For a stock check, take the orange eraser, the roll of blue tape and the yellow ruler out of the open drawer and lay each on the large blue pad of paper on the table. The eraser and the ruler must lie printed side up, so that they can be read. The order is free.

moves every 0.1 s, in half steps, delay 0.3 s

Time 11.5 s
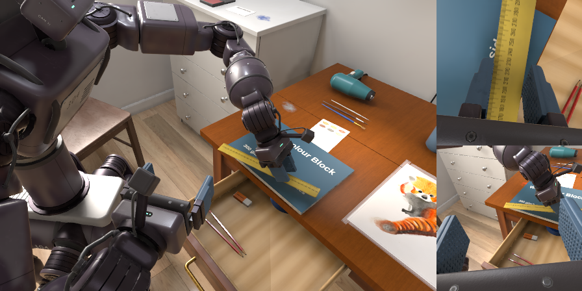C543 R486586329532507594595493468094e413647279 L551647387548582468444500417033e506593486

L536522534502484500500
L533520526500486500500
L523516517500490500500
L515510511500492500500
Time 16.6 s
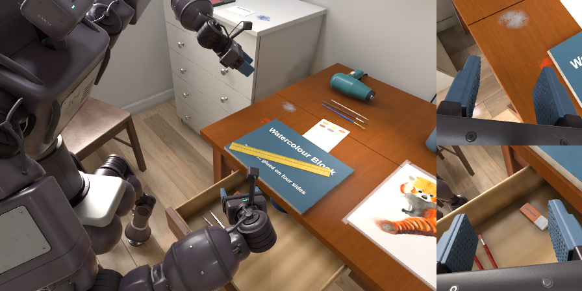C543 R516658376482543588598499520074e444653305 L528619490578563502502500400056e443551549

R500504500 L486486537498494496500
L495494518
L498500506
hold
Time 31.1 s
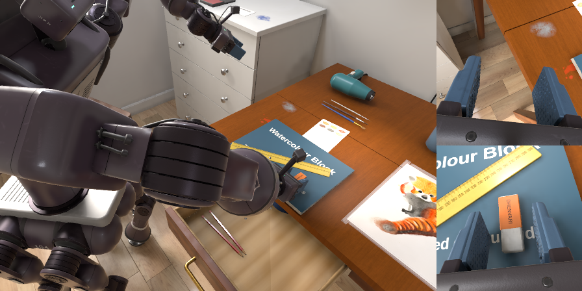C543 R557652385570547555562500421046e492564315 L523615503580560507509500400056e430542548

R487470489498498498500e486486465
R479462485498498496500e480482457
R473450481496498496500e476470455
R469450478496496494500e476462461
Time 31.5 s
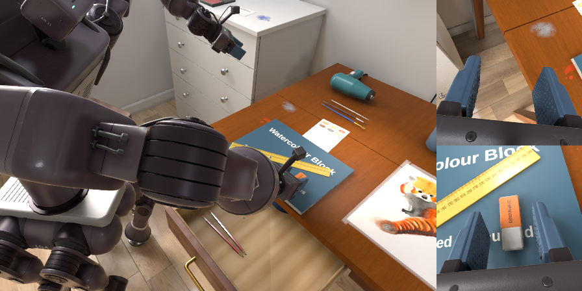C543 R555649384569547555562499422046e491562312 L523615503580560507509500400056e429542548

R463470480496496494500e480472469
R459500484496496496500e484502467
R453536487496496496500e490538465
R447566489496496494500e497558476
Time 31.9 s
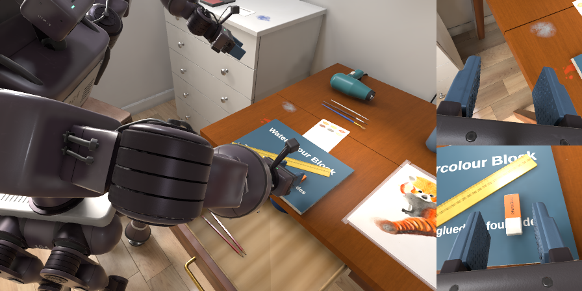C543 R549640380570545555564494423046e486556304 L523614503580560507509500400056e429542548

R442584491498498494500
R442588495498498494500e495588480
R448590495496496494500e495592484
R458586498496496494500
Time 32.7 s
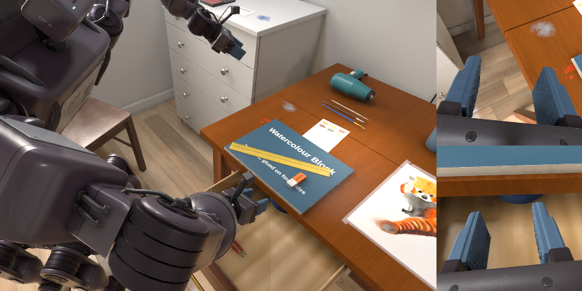C543 R530668377571542556566485427046e485583297 L523615503580560507509500400056e429542548

R523512517498498498500
R513508511498498498500
R508502506
hold
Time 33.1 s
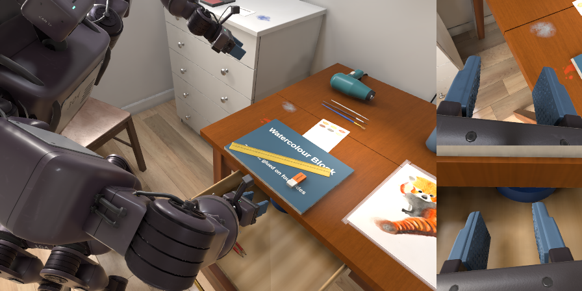C543 R533674381572541556567482428046e486588302 L523614503580560507509500400056e429542548

hold
hold
Re504494506
Re511484521
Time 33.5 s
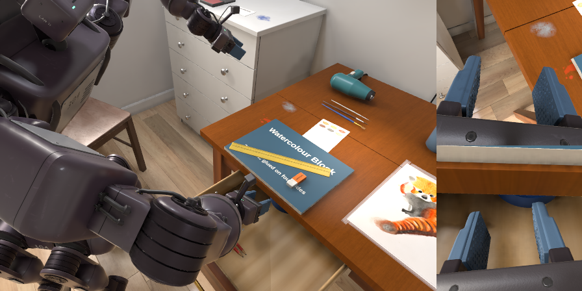C543 R534674382572541556567481429046e487588303 L523614503580560507509500400056e429542548

Re518474533
Re520468541
Re522470545
Re518472543
hold
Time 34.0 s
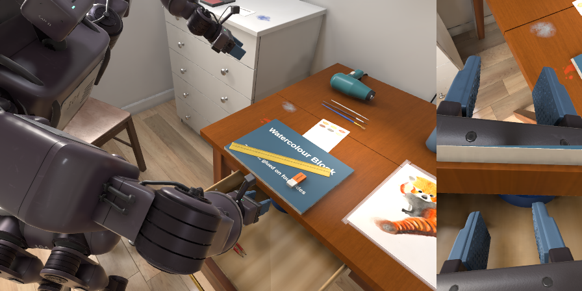C543 R534674382572541556567481429046e490584309 L523614503580560507509500400056e430542548

hold
hold
hold
R504500504502500496500
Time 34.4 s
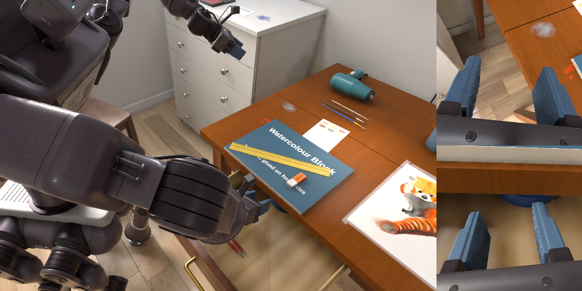C543 R534674382572541556567481429046e492580314 L523614503580560507509500400056e430542548

R510500507504500492500e496522492
R515502513509500488500e489542481
R519504517513500485500e485556475
R523502517515500483500e483562479
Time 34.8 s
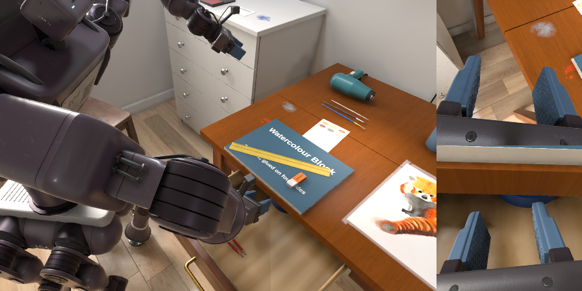C543 R535674383572539557567480428046e492582314 L523614503580560507509500400056e429542548

R521502517515500483500e486554491
R517500513511500487500
R509500511509500490500
R506502504
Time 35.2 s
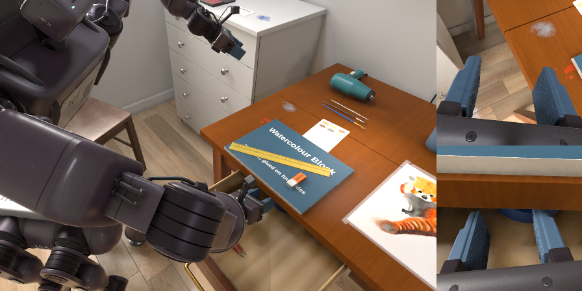C543 R539675386576527560565480427046e489594310 L523615503580560507509500400056e429542548

hold
hold
hold
R502500502
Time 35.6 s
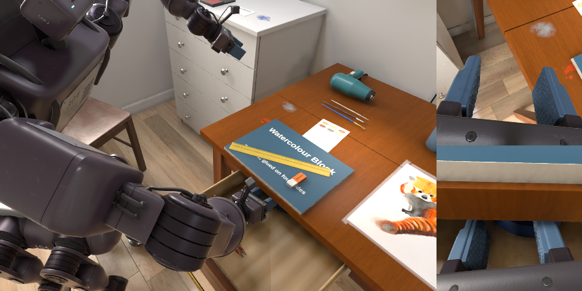C543 R541675388577519561564480426046e488597311 L523615503580560507509500400056e430542548

R506500504
R508500506
R508500508
R508500508
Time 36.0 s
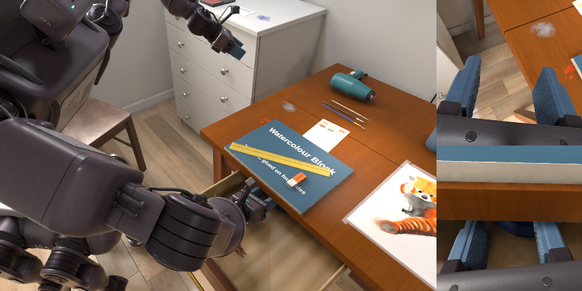C543 R541675388577519561564480426046e489597312 L523614503580560507509500400056e429542548

R510500507
R510500507
R508500506
R508502506
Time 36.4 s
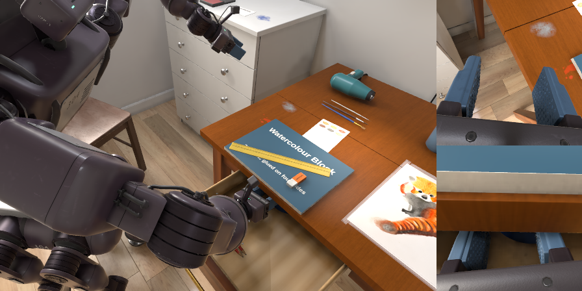C543 R543675390577519561564480426046e489597313 L523614503580560507509500400056e430542548

R508502504
R506504504
R502508502
R498512502
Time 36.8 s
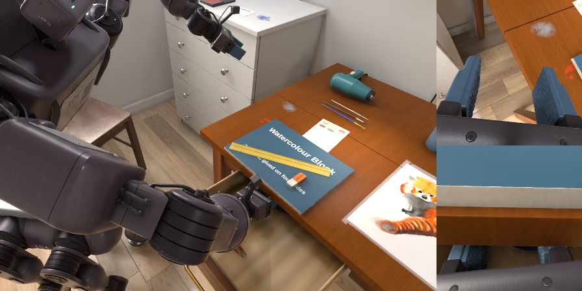C543 R545675391577519561564480426046e489598314 L523614503580560507509500400056e430542548

R498512500
R500500500
hold
hold
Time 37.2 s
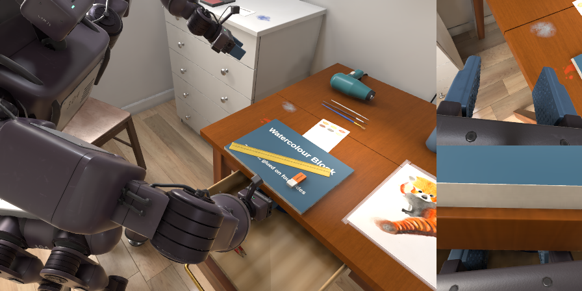C543 R545676392577519561563479426046e489599315 L523614503580560507509500400056e429542548

hold
hold
hold
hold
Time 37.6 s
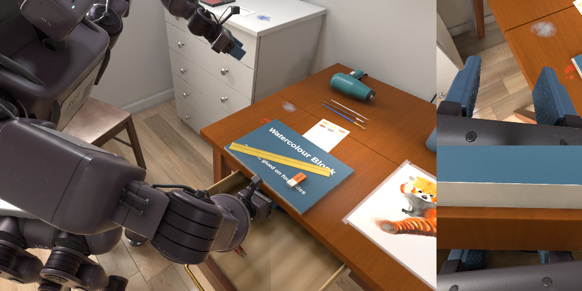C543 R545676392577519561564480426046e489599315 L523615503580560507509500400056e430542548

R500504500
R500510500
R500512500
R498512498
R494512494
R487510489
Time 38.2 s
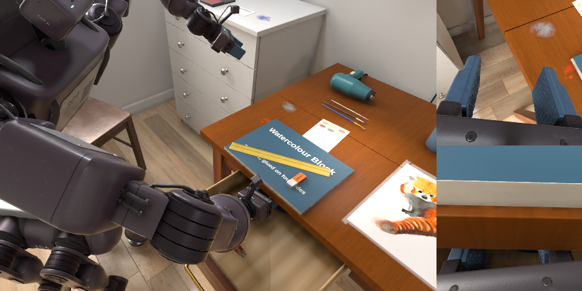C543 R545676392577518561563479426046e489600315 L523614503580560507509500400056e430542548

R477510483498500506500
R473510479498500508500
R473510479497500510500
R473510479495500510500
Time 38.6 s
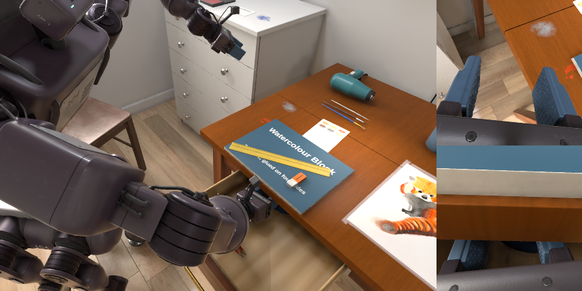C543 R543676390577518561563478426046e489599313 L523615503580560507509500400056e430542548

R479510483
R485510487498500508500
R490510491
hold
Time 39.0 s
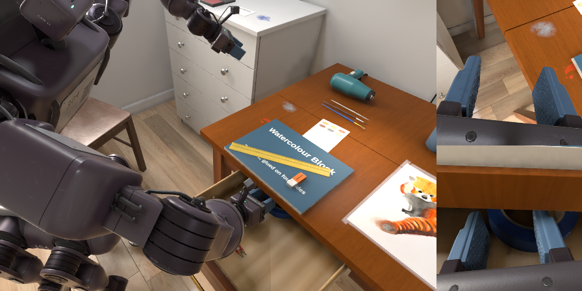C543 R539676387577522560564478426046e488597310 L523615503580560507509500400056e430542548

hold
R496502496
R496494496
R494490494
R492488494
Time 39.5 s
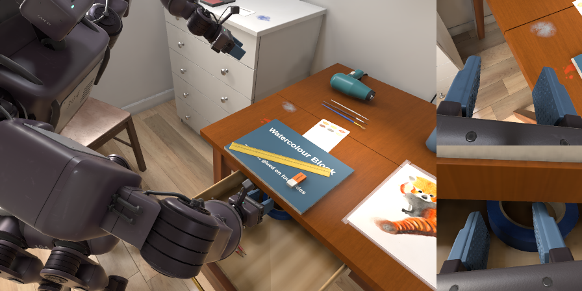C543 R538676386576523560565479427046e487596309 L523615503580560507509500400056e430542548

R494492496
hold
hold
hold
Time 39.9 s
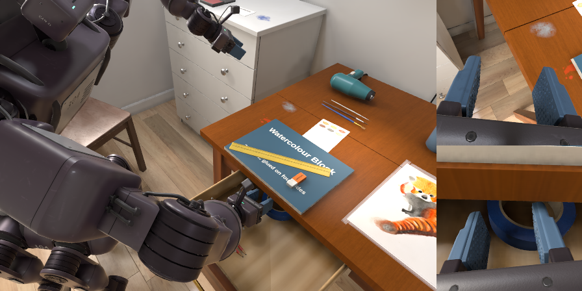C543 R537674385576524560565480427046e487594307 L523614503580560507509500400056e429542548

R498500502502502506514
R498500504503504514500
R496498506507508524500
R496498506506510528500e506478502
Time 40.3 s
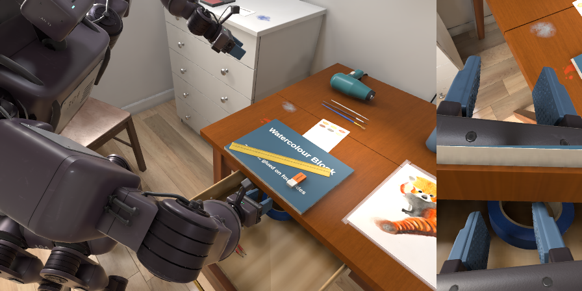C543 R537674385576525560565480426046e487594307 L523614503580560507509500400056e429542548

R496500506507508526500
R498500504505506520500
R498500502
R498500502500500504500
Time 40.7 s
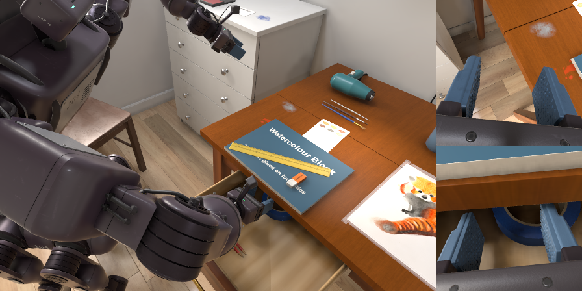C543 R536674386574535557563494422060e488590307 L523614503580560507509500400056e429542548

hold
hold
hold
hold
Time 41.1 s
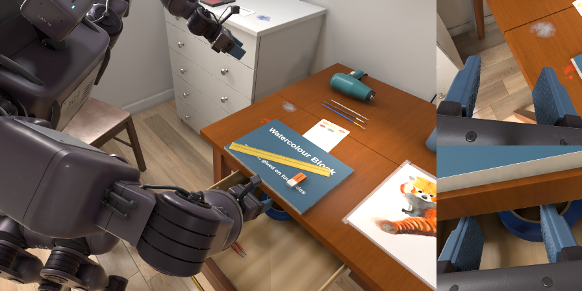C543 R535674386573539557562500421060e488589307 L523614503580560507509500400056e429542548

R502502500
R506504502
R510504505
R510504507
R510504507
R508504506
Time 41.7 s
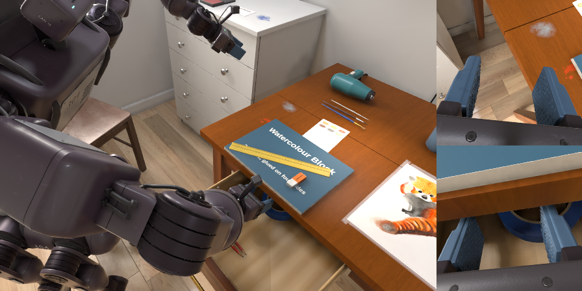C543 R536674387573539557562500421060e488590307 L523614503580560507509500400056e429542548

R508504506
R508504506
R510504505
R510504505
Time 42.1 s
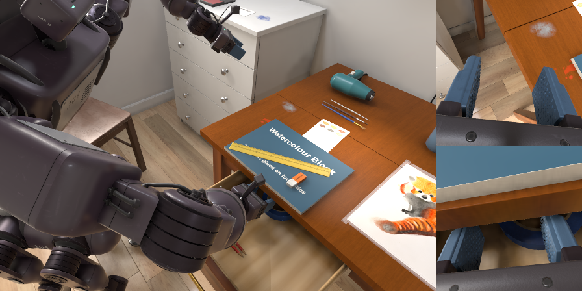C543 R538675388572539557562500421060e489591309 L523614503580560507509500400056e429542548

R508504506
R508504508
R506504506
R504506502
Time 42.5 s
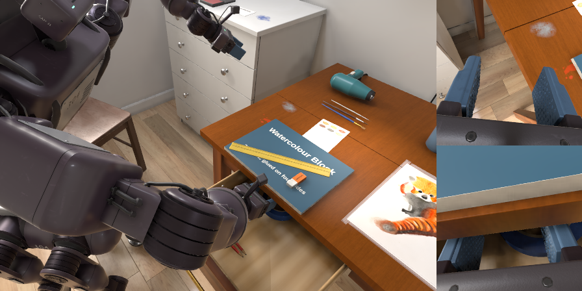C543 R540675389573539557562500421060e489592310 L523614503580560507509500400056e429542548

R500508500
R500508500
R500500500
hold
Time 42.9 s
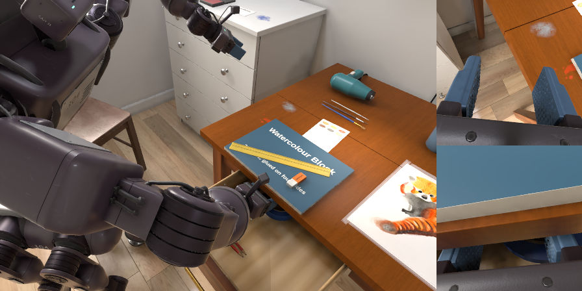C543 R541676390573539557562500421060e489593311 L523614503580560507509500400056e429542548

hold
hold
hold
hold
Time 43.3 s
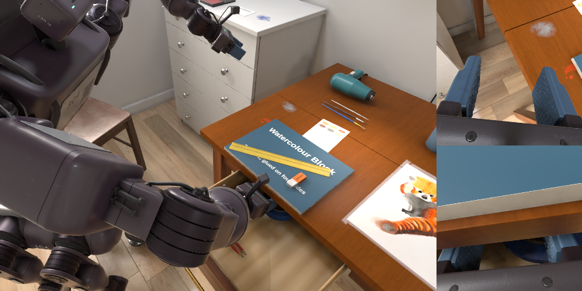C543 R541677390573539557562500421060e489593311 L523615503580560507509500400056e430542548

R494500498
R490500495
R485502489498500506500
R481504487493500510500
R479506485491500514500
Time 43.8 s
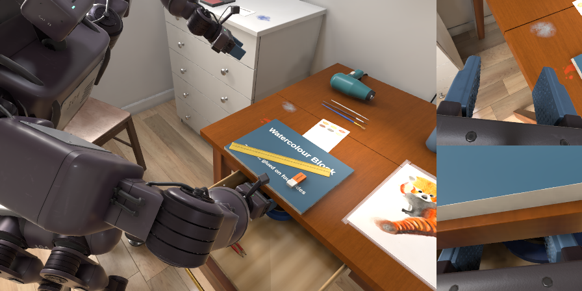C543 R540676390573539557562500421060e489592310 L523614503580560507509500400056e429542548

R479506485489500513500
R481506481489500515500
R481504483489500515500
R483504485491500512500
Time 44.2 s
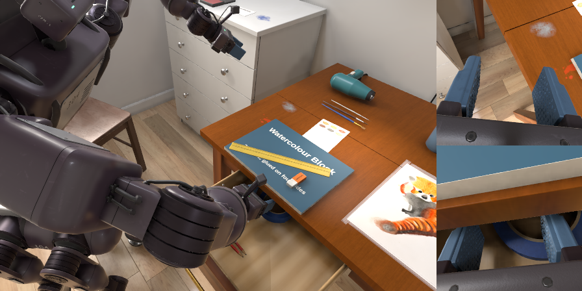C543 R537677387570546555562500421060e490588309 L523614503580560507509500400056e430542548

R487502489494500508500
R492498494
R498492498500500502500
hold
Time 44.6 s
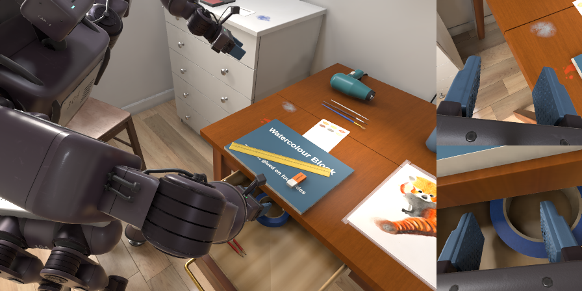C543 R533677384565556551562500421060e490582310 L523615503580560507509500400056e430542548

hold
hold
hold
R502500504
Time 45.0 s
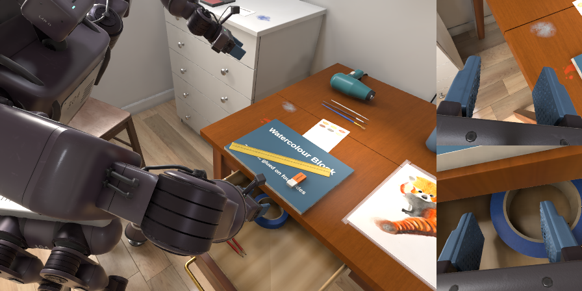C543 R532676383564557551562500421060e490581309 L523614503580560507509500400056e429542548

R505500510
R511502517
R513504521
R513508523
R511512521
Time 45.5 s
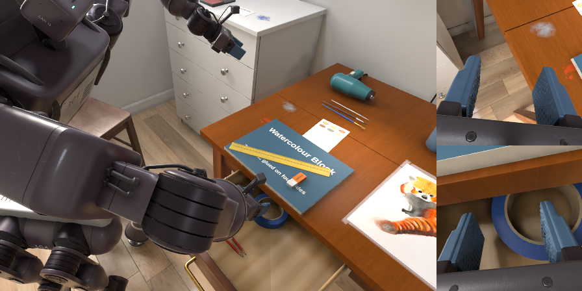C543 R533676385564557551562500421060e491581311 L523614503580560507509500400056e429542548

R509514517
R507514512
R506512508
R504510506
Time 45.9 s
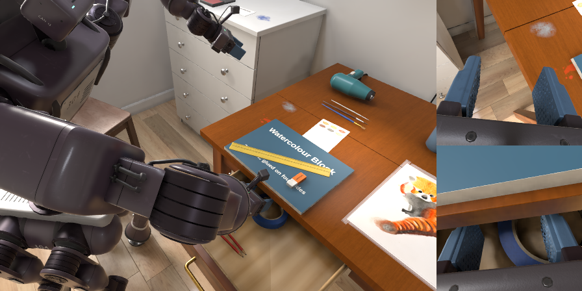C543 R536678389564557551562500421060e492584315 L523614503580560507509500400056e429542548

hold
hold
hold
R500500500500500500460
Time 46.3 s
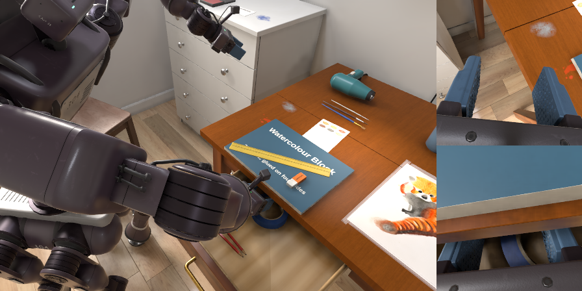C543 R537680391564557551562500421060e492586317 L523614503580560507509500400056e429542548

R500500500500500500460
R500500500500500500460
hold
R500500500500500500460
R500500500500500500470
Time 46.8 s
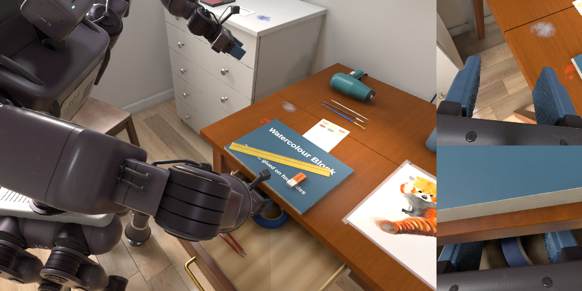C543 R537680391564557551562500421052e492586317 L523614503580560507509500400056e429542548

hold
hold
hold
hold
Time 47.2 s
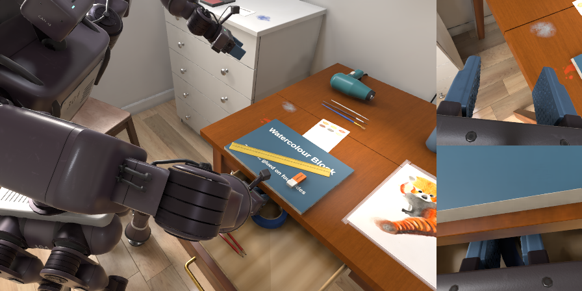C543 R537680391564557551562500421021e492586317 L523614503580560507509500400056e429542548

R494498496
R487494489e500486496
R477486481e497478486
R467480474e492476471
R456476466e481486447
R452470461e477486437
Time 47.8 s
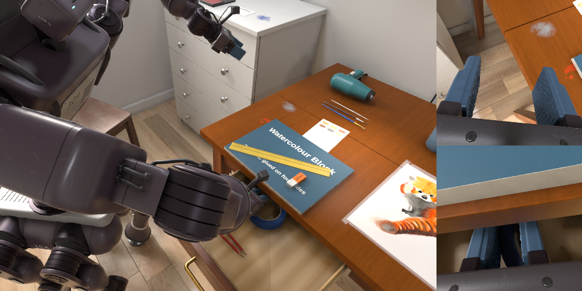C543 R534679389564557551562500421021e492583315 L523614503580560507509500400056e429542548

R456460466e479472445
R465446472500500500500e482456459
R477428481
R485418489
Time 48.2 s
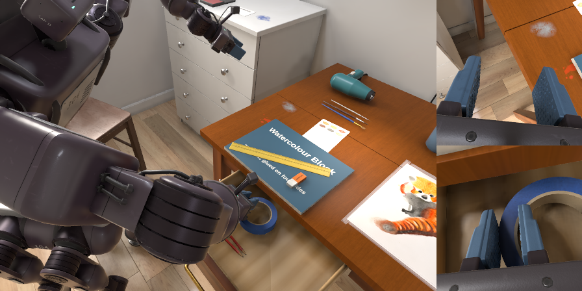C543 R525673381564557551562500421021e488579304 L523615503580560507509500400056e429542548

R496414504
R503416518
R512428539e508432534
R517448559
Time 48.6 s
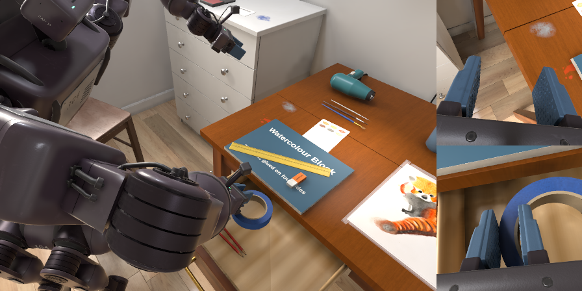C543 R521657379564557551562500421021e485565299 L523614503580560507509500400056e429542548

R522470581
R525484595
R528490604
R528490606
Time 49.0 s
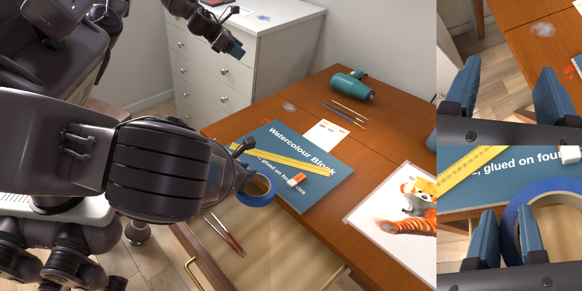C543 R524645391564558551562501421021e488555309 L523615503580560507509500400056e430542548

R526492604e520492605
R526492604e514494605
R527494600
R527498594
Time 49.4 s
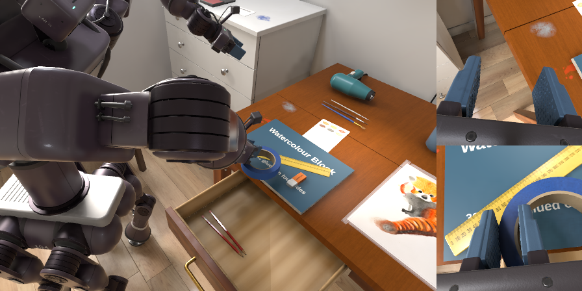C543 R530643412564558551562501421021e494554330 L523614503580560507509500400056e429542548

R530502580
R533508564
R534516546
R534524534
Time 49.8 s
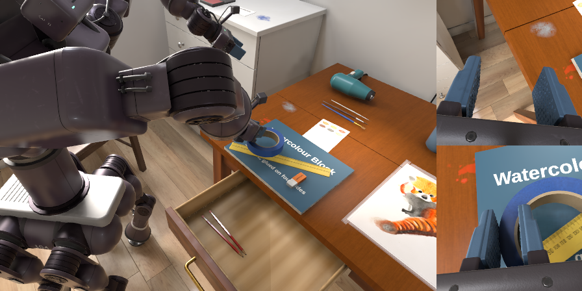C543 R536643432564558551562500421021e495555348 L523615503580560507509500400056e430542548

R533524526
R527520521
R519512515
R514508509
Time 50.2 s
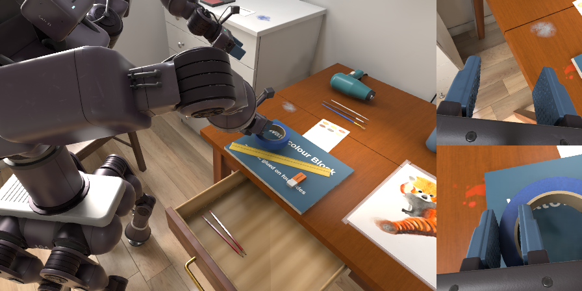C543 R543647440564558551562500421021e496561357 L523615503580560507509500400056e429542548

R508504502
hold
hold
hold
